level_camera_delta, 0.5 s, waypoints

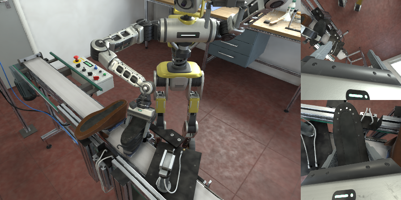R -61 717 613, -26 83 -50, -93 -7 37, 79. L 281 294 797, 0 100 0, 100 0 2, 110. Camera 842, 0 65 76, 100 -1 0

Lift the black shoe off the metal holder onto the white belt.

R503510496509490498490 L500500499
